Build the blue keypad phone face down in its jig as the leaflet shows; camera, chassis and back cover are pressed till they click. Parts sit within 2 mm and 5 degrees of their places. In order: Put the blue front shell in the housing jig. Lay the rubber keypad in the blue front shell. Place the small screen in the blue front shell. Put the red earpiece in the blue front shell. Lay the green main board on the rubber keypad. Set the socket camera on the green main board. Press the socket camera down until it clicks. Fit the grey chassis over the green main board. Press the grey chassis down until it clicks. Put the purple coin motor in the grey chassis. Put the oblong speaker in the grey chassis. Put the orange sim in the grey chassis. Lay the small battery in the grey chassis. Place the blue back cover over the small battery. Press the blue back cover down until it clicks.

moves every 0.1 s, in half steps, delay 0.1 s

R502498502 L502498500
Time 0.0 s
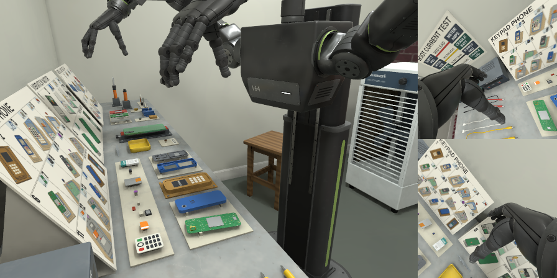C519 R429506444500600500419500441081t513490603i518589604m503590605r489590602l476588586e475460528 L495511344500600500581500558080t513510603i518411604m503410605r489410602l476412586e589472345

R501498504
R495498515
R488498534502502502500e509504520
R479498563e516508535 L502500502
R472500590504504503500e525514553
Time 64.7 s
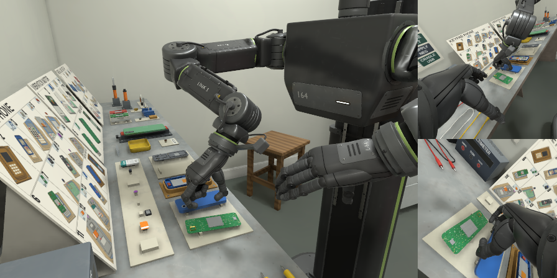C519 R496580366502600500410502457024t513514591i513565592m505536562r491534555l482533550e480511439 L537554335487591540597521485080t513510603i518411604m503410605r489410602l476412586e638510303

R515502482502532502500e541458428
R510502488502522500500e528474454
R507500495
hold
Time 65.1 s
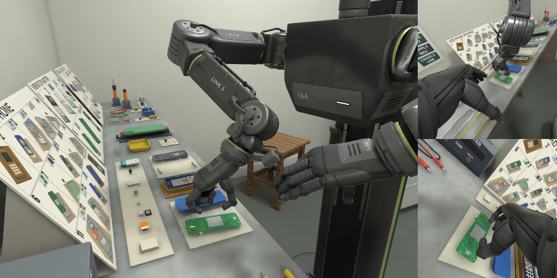C519 R498581361500600500403500477024t513514591i513565592m505536562r491534555l482533550e487501425 L537554335487591540597521485080t513510603i518411604m503410605r489410602l476412586e638510303

hold
hold
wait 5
R502510502498500500500e503498496
R502518502e506502491
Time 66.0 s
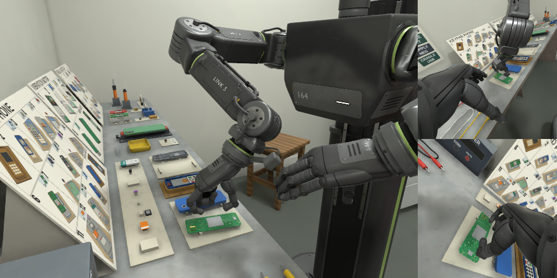C519 R499581361500600501402500480024t513514591i513565592m505536562r491534555l482533550e488501423 L537554335487591540597521485080t513510603i518411604m503410605r489410602l476412586e638510303

R502526502e508500487
R502528502e511500484
R499522504
R500516502
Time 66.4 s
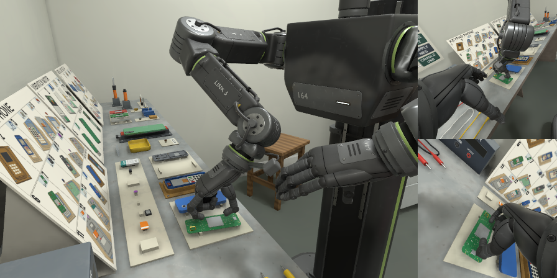C519 R499584361500600500402500479024t513514591i513565592m505536562r491534555l482533550e489501422 L537554335487591540597521485080t513510603i518411604m503410605r489410602l476412586e638510303

R500508502
R502506502
R502504502
hold
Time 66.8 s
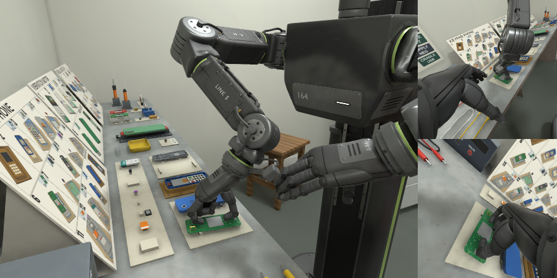C519 R499587361500600500402500480024t513514591i513565591m505536562r491534555l482533550e490501421 L537554335487591540597521485080t513510603i518411604m503410605r489410602l476412586e638510303

hold
Rt501505500i501495501
hold
hold
Rt500498500i500495501
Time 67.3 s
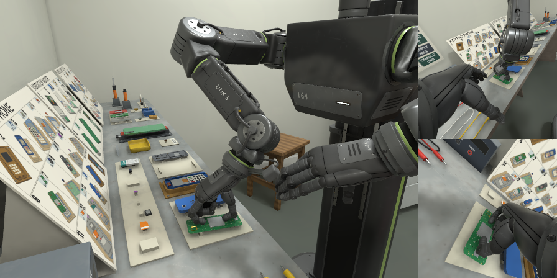C519 R499587361500600500402500480020t514517591i514561591m505536562r491534555l482533550e490501421 L537554335487591540597521485080t513510603i518411604m503410605r489410602l476412586e638510303

hold
Ri500495500
Ri501495500
Ri501496501
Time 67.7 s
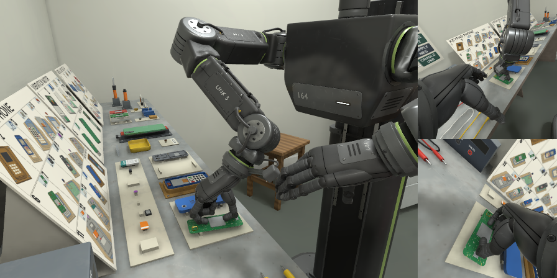C519 R499587361500600500402500480019t514515591i514556591m505536562r491534555l482533550e490501421 L537554335487591540597521485080t513510603i518411604m503410605r489410602l476412586e638510303

Ri501496501
Ri500496501
Ri499500500
Rt500504499i500498499m500500499r500500499l501500499
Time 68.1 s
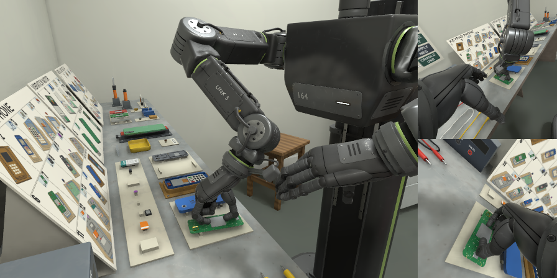C519 R499587361500600500402500480018t514514591i515552592m505536562r491534555l482533550e490501421 L537554335487591540597521485080t513510603i518411604m503410605r489410602l476412586e638510303

Rt500505499m500500497r500500497l501500498
Ri500497499
R499500504m500500497l501500498
R499496504i501495498m500500497r500500498l500500498
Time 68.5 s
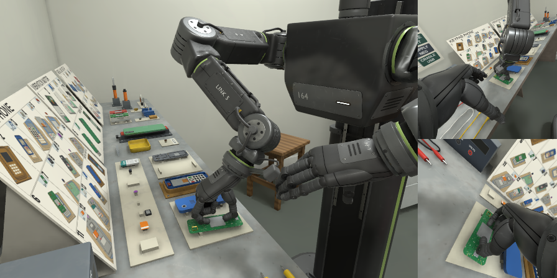C519 R499587361500600500402500479016t513516591i515554592m505537560r492533553l482533548e490501421 L537554335487591540597521485080t513510603i518411604m503410605r489410602l476412586e638510303

R499488504
R500476502e504478499
R498464512m500500498r500501498l500501498e506458503
R493454527498498502500e501438518
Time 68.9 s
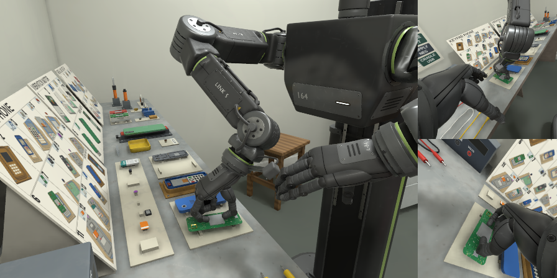C519 R499585361500600500402500480016t514517591i515554592m505537557r492533551l482533546e490500421 L537554335487591540597521485080t513510603i518411604m503410605r489410602l476412586e638510303

R483456550498494500500
R473468574498492500500
R465482593498490498500m500501499r500501499l500501499
R460494609498490498500e460474600
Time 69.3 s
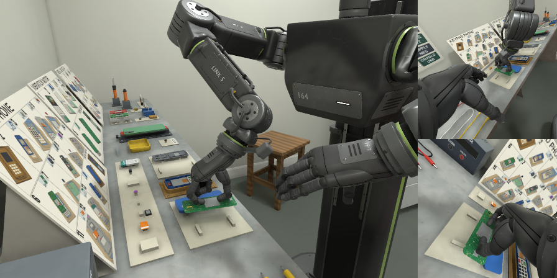C519 R496579369500600499403500476016t514517591i515554592m505537555r492534550l482534545e488491426 L537554335487591540597521485080t513510603i518411604m503410605r489410602l476412586e638510303

R459498617498488498500
R458498621496488499500
R461504617496488499500
R462516609498490500500e474516625
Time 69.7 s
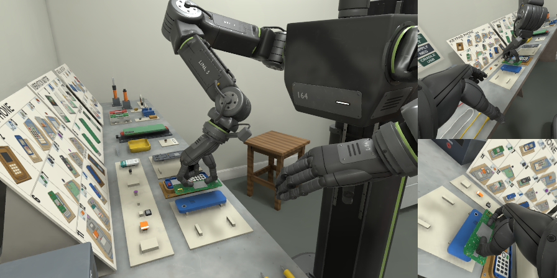C519 R489578386501600497405500470017t514517591i515554592m505538555r492535549l482535544e482488444 L537554335487591540597521485080t513510603i518411604m503410605r489410602l476412586e638510303

R469526592498492498500e477536618
R474528575500494498500e484550601
R482524556500494500500e489550583
R487518538500496500500e495542560
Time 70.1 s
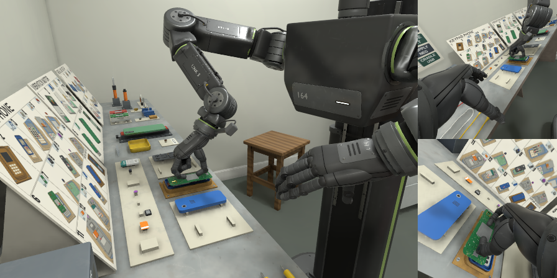C519 R484582401502600496406501466017t514517591i515554592m505538555r492535549l482535544e478492463 L537554335487591540597521485080t513510603i518411604m503410605r489410602l476412586e638510303

R494510523e497528540
hold
R499500506
hold
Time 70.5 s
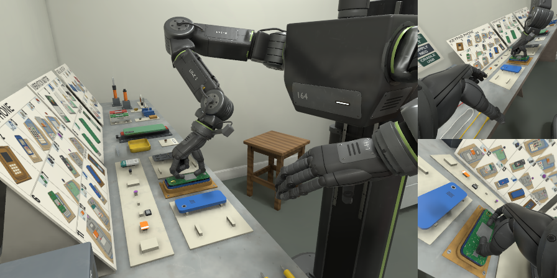C519 R483584404502600496407501464017t514517591i515554592m505538555r492535549l482535544e477497471 L537554335487591540597521485080t513510603i518411604m503410605r489410602l476412586e638510303

hold
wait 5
R500502502
R498504502e499514508
R498506502e498522512
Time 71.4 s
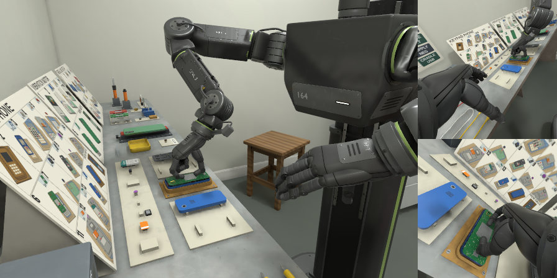C519 R483584404502600496407500464017t514517591i515554592m505538555r492535549l482535544e477497472 L537554335487591540597521485080t513510603i518411604m503410605r489410602l476412586e638510303

R498506502e498524514
hold
R502504502
hold
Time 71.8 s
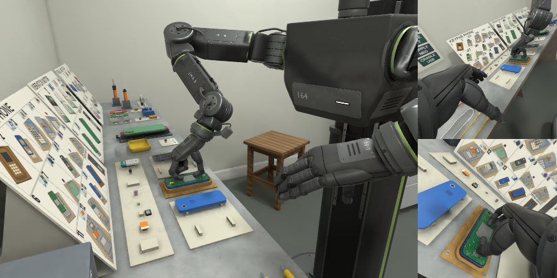C519 R482585404502600496407501464017t514517591i515554592m505538555r492535549l482535544e477500473 L537554335487591540597521485080t513510603i518411604m503410605r489410602l476412586e638510303

hold
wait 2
Rt499502498
hold
hold
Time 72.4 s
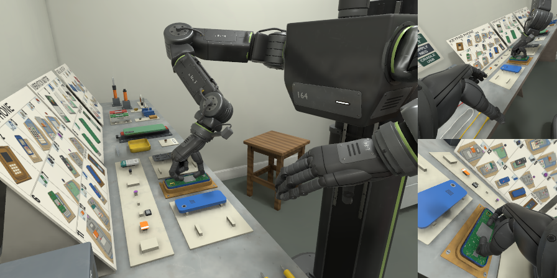C519 R482585404502600496407500464017t514517591i515554592m505538555r492535549l482535544e477501473 L537554335487591540597521485080t513510603i518411604m503410605r489410602l476412586e638510303

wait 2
Rt499501499i500497499
Rt500500501i500499500
Rt500499500i500501500
Rt500498500i500502500
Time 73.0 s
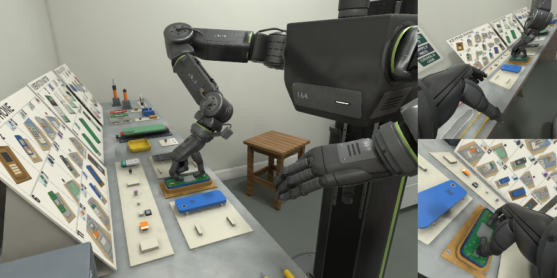C519 R482585404502600496407500464017t513516591i515554592m505538555r492535549l482535544e477501473 L537554335487591540597521485080t513510603i518411604m503410605r489410602l476412586e638510303

Rt500497500i500503500
Rt499495500i499509500m500499503r500499502l500500501
Rt500498500m500500505r500498503l500500503
Rt500501499m500499506r500498503l501499504
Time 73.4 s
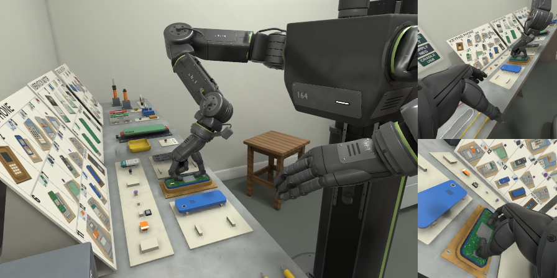C519 R482585404502600496407500464022t513513591i515558592m505537555r492535549l482535544e477501473 L537554335487591540597521485080t513510603i518411604m503410605r489410602l476412586e638510303

Rr500499503l500499503
Rm500500503
R500498502t500501500r500500502l500500501
R500492502l500500501
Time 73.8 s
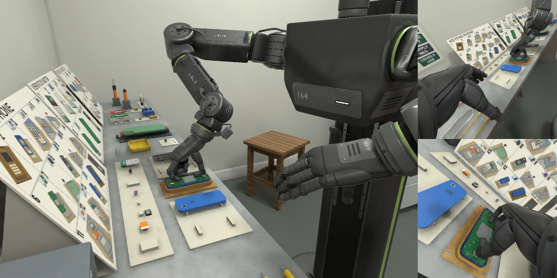C519 R482585404502600496407500464024t513514590i514564592m505537562r492533553l481534548e477501473 L537554335487591540597521485080t513510603i518411604m503410605r489410602l476412586e638510303

R500484502r500501502l501499502
R502476500
R502472500
R502474500
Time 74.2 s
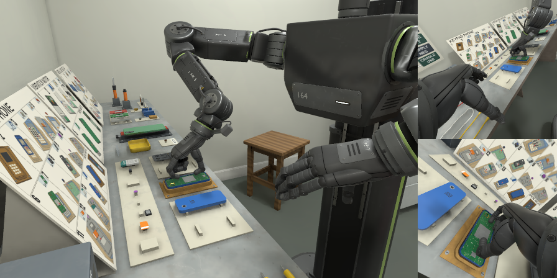C519 R482583404502600496407501464023t513514590i514564592m505537562r492534555l482533550e477500474 L537554335487591540597521485080t513510603i518411604m503410605r489410602l476412586e638510303

R500482502
hold
hold
hold
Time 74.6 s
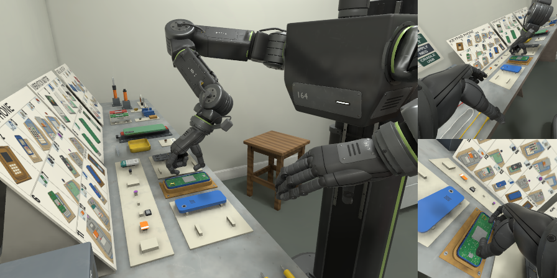C519 R482580404502600496407501464023t513514590i514564592m505537562r492534555l482533550e478498475 L537554335487591540597521485080t513510603i518411604m503410605r489410602l476412586e638510303

R502498502
hold
R499498504t500502500i500497499
R484492507t501508500i500495500
R467488514t501510500i500495500
R443488524i500495500e511502553
R423492535502500502500t500501500i501495500e514522572
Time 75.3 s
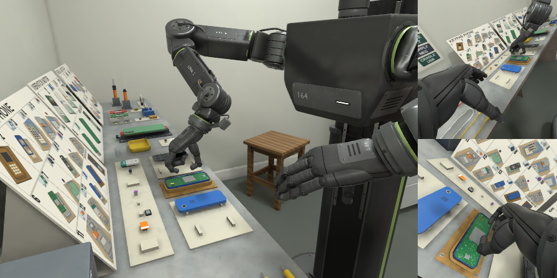C519 R480579405502600496407500464015t514520591i514560592m505537562r492534555l482533550e478497477 L537554335487591540597521485080t513510603i518411604m503410605r489410602l476412586e638510303

R403496542e518540582
R392498548504500503500t500499500i500497500e519540577
R386500549504500503500t500502500e520536571
R385500551504500503500t500500499i500497499e519530554
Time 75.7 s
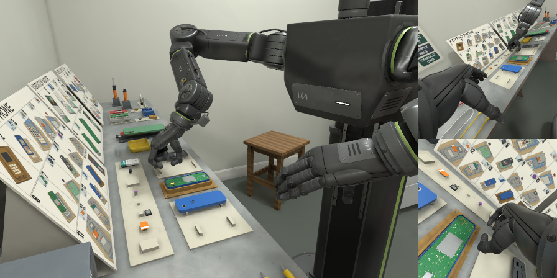C519 R466578410502600497407500464011t514522591i515555592m505537562r492534555l482533550e481502489 L537554335487591540597521485080t513510603i518411604m503410605r489410602l476412586e638510303

R392506546504500503500t500506498i501493497m500500498r500500498l500500498
R403510542t500501499i500499499m500499500r499500500l500501500
R423512535t501501501i500502501m500500501r500500501l500500501
R440512528502500502500r500500501l500500501
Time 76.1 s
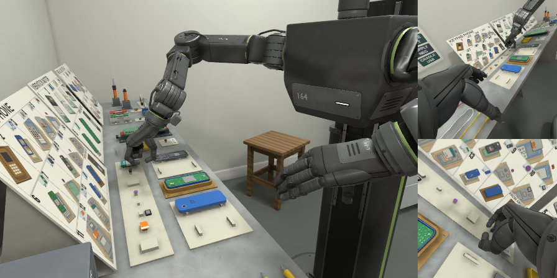C519 R449579418501600499407501464005t514526589i515550590m505537561r492534554l482533549e483505496 L537554335487591540597521485080t513510603i518411604m503410605r489410602l476412586e638510303

R460510519t500499501
R473506514
hold
hold
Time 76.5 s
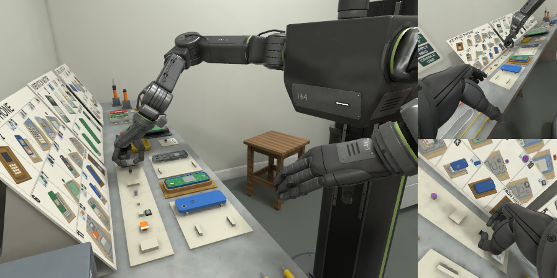C519 R441581421501600500407500464008t515525591i515554592m505537563r492534556l482533550e483506497 L537554335487591540597521485080t513510603i518411604m503410605r489410602l476412586e638510303

R500500502
hold
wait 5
R502508500
R502516500
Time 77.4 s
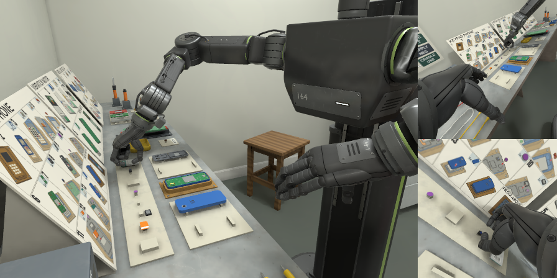C519 R440581422500600500407500464008t514525591i515554592m505537563r492534556l482533550e483507497 L537554335487591540597521485080t513510603i518411604m503410605r489410602l476412586e638510303

R502526500
R502528502
R502522502
R502514502
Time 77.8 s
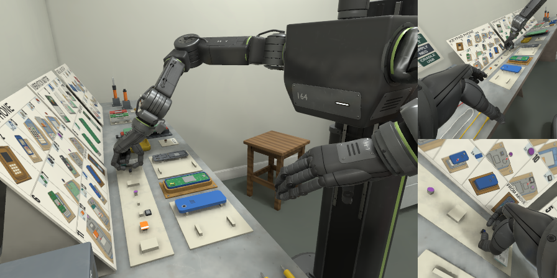C519 R440585422500600500407500464008t514525591i515554592m505537563r492534556l482533550e483508496 L537554335487591540597521485080t513510603i518411604m503410605r489410602l476412586e638510303

R502508500
R502504500
R502504500
hold
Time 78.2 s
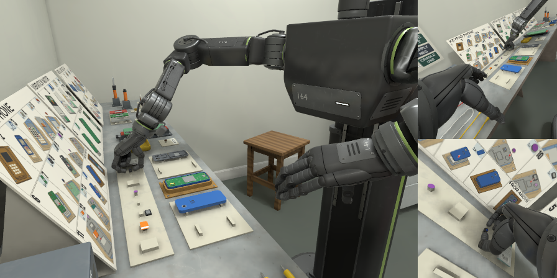C519 R440587422500600500407500464008t514525591i515554592m505537563r492534556l482533550e483509495 L537554335487591540597521485080t513510603i518411604m503410605r489410602l476412586e638510303

hold
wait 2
Rt500505500i500495500
hold
Ri500495500
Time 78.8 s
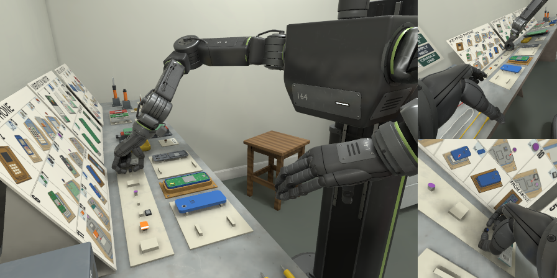C519 R440587422500600500407500464007t514525591i515553592m505537563r492534556l482533550e483509495 L537554335487591540597521485080t513510603i518411604m503410605r489410602l476412586e638510303

Ri501495500
Rt500502500i501495500
Rt500499500i500499500
Rt500500499i500499499m500500499r500500499l500500499
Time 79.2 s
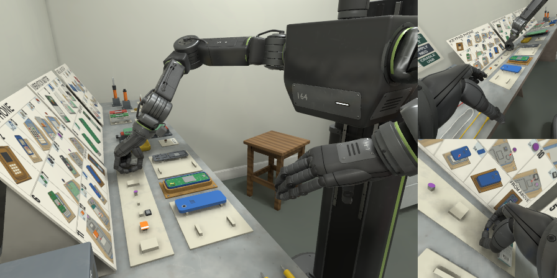C519 R440587422500600500407500464000t514529591i516547592m505537563r492534556l482533550e483509495 L537554335487591540597521485080t513510603i518411604m503410605r489410602l476412586e638510303

Rm500500498r500500498
R500496500t500502499i500497499m500500497l500500498
R502492500r500500498
R502482500
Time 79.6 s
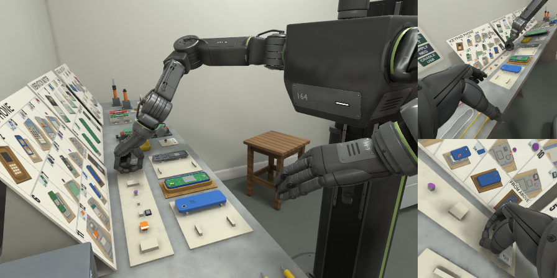C519 R440587422500600500407500464001t514529590i515547592m505537561r492534554l482533549e483509495 L537554335487591540597521485080t513510603i518411604m503410605r489410602l476412586e638510303

R502474502t501502499
R509464497m500500499e502480502
R521456487
R537458476
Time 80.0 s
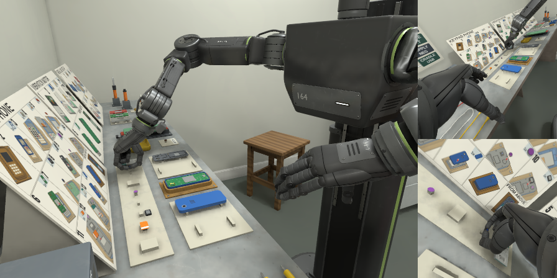C519 R440584422500600500407500464000t515529590i515546592m505537559r492534553l482533548e483508496 L537554335487591540597521485080t513510603i518411604m503410605r489410602l476412586e638510303

R556470461
R570484451
R581494443
R588498439e481500448
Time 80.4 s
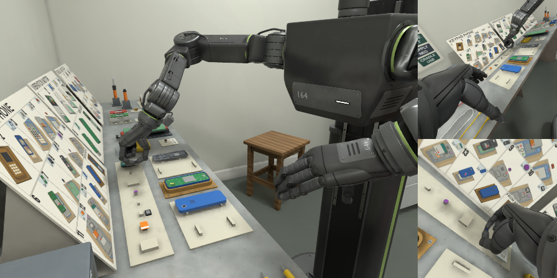C519 R447579417500600500407500464000t515529590i515546592m506537559r492534553l482533548e482506494 L537554335487591540597521485080t513510603i518411604m503410605r489410602l476412586e638510303

R592500437e479498435
R588504439
R581514443
R570522451
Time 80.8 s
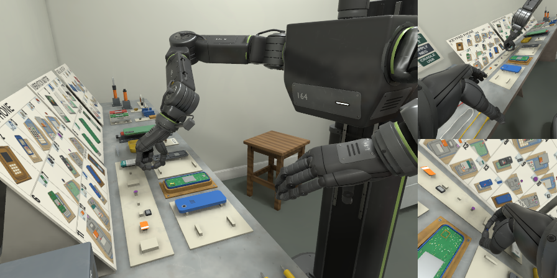C519 R461579407500600500407500464000t515529590i515546592m506537559r492534553l482533548e479506486 L537554335487591540597521485080t513510603i518411604m503410605r489410602l476412586e638510303

R558524462
R543520473
R529514483
R518508491
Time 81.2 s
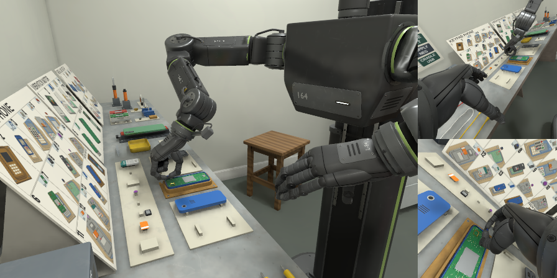C519 R471582399500600500407500464000t515529590i515546592m506537559r492534553l482533548e477508477 L537554335487591540597521485080t513510603i518411604m503410605r489410602l476412586e638510303

hold
hold
hold
hold
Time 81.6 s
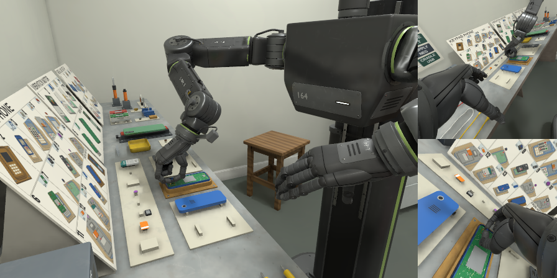C519 R473583398500600500407500464000t515529590i515546592m506537559r492534553l482533548e477509475 L537554335487591540597521485080t513510603i518411604m503410605r489410602l476412586e638510303

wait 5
R502500502
R501502504500502500500
R501504504
R502504502
R500504502
R500504502
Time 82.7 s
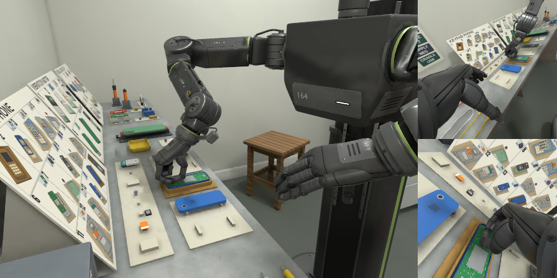C519 R473584398500600500406500465000t515529590i515546592m506537559r492534553l482533548e477510475 L537554335487591540597521485080t513510603i518411604m503410605r489410602l476412586e638510303

hold
hold
hold
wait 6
Rt500501500i500499499
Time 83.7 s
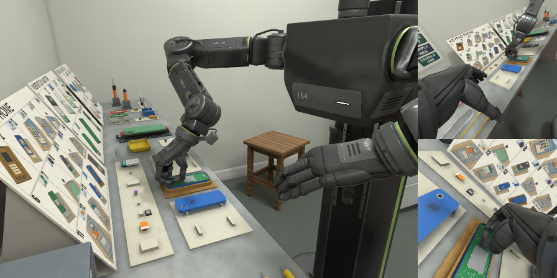C519 R473585398500600500406500465000t515529590i515546592m506537559r492534553l482533548e477510474 L537554335487591540597521485080t513510603i518411604m503410605r489410602l476412586e638510303

Rt499500500i500499500
Rt500499500i500501500
Rt500498500i500502500
Rt501497500i500503500
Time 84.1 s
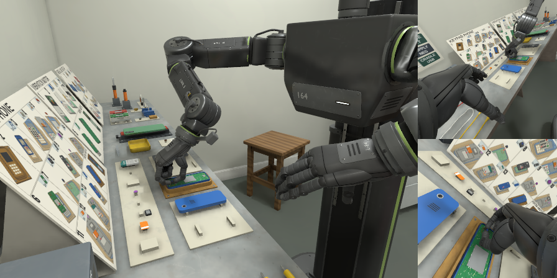C519 R473585398500600500406500465001t514528591i515547592m506537559r492534553l482533548e477510474 L537554335487591540597521485080t513510603i518411604m503410605r489410602l476412586e638510303

Rt500497500i499503500
Ri499506500m500500501r500500501l500500501
Rt500499500m500500502r500500502
Ri500503499
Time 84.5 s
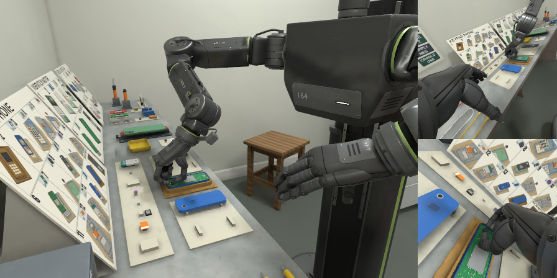C519 R473585398500600500406500465007t515525590i515552592m506537559r492534553l482533548e477510474 L537554335487591540597521485080t513510603i518411604m503410605r489410602l476412586e638510303

Rt500501500m500500502l501500501
R502496500r500500501
R502492500
R502484500m500500501
R502476502e500480500
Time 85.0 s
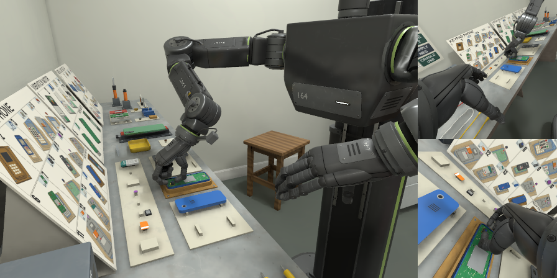C519 R473584398500600500406500465007t515526590i515554591m506537562r492534555l482533550e477510474 L537554335487591540597521485080t513510603i518411604m503410605r489410602l476412586e638510303

R502472502e500480502 Le498498500
R502474502
R502482502
hold
